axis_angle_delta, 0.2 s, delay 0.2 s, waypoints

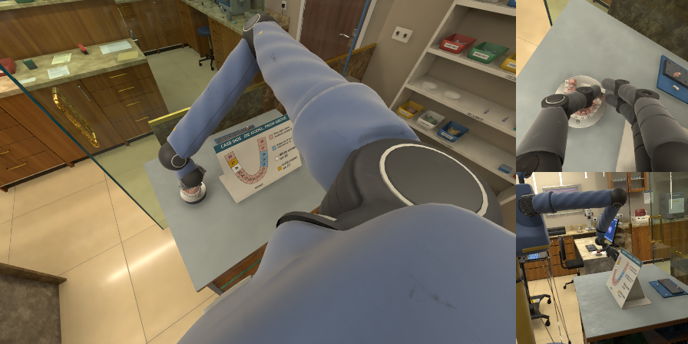R 705 -223 993, 61 -17 -78, 7 -96 26, 3, tips 0 -13 176, 15 8 177, -15 16 178. Base. Head -45 52. Camera 111 -59 1727, 43 -43 -79, -71 -71 0

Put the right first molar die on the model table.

position: 0.1 0.0 -1.1; rotation: 0.22 0.88 0.41 4.0; gripper: 0.0; thumb: 0.0 0.3 -0.1; index: 0.0 0.0 0.0; middle: 0.0 -0.6 -0.2
base: 0.0 0.0 0.0
